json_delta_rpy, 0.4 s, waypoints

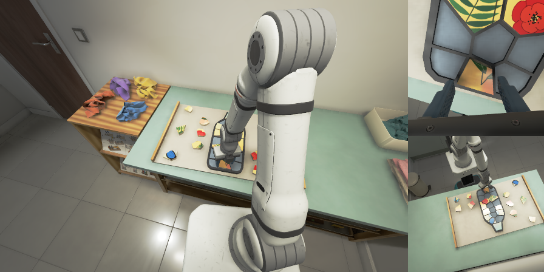R 382 91 56, 0 0 -100, 29 -96 0, 61. Base. Camera -2 157 739, 62 5 -79, 9 -100 0

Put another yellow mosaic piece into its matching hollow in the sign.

{"arm": {"position": {"x": -0.1, "y": -57.8, "z": 19.3}, "rotation": {"roll": 0.1, "pitch": -0.1, "yaw": -18.1}, "grip": 0.50}}
